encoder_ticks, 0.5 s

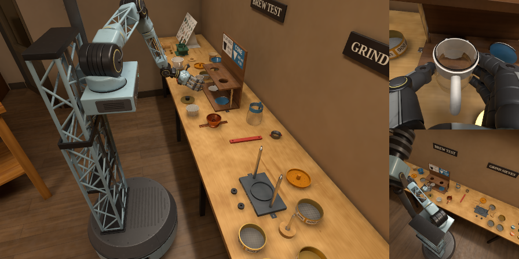R joints -79 75 -15 91 79 -43 75, 554 628 878, 87 8 -49, 11 -99 4, 72, tips 0 -49 175, 30 37 178, 0 46 178, -30 45 178. Torso joints 708. Base. Camera 315 -964 1738, 10 77 -63, 99 -13 0
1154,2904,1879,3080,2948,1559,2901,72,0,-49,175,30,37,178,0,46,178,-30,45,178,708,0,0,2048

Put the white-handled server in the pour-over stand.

1204,2936,1863,3005,2936,1595,2866,57,0,-29,172,30,30,176,0,33,177,-30,31,177,707,0,0,2048
